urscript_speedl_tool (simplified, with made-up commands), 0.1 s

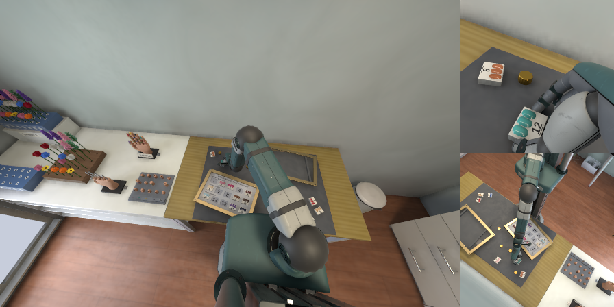R -50 943 568, -43 90 8, 17 -1 99, 25, tips 16 19 124, 15 74 125, 7 43 71. Base. Camera 967, 0 83 56, 100 0 0

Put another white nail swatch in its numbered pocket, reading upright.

speedl(in_tool([0.000, 0.000, 0.000, 0.33, -0.93, -1.19]), a=5)
rq_move(229)
set_thumb([0.000, 0.000, 0.000])
set_index([0.000, 0.000, 0.000])
set_middle([0.000, 0.000, 0.000])
set_base([0.000, 0.000, 0.00])
